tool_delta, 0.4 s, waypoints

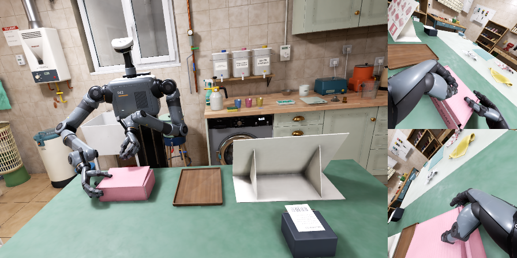R -466 534 833, 95 30 -11, -23 40 -89, 72, tips 14 2 123, 27 90 125, 6 90 124, -13 40 67. L -396 452 937, -50 55 -66, -84 -13 53, 0, tips 17 -42 123, 24 -53 125, 6 -52 124, -13 -41 61. Base. Camera 614, -4 35 94, 99 10 0

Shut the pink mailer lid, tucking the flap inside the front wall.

R499501501500500500496t502504500i500500500m500500500r500499501 L506493506499490495500t500497499i500501500m500500500r500500500 B500500500
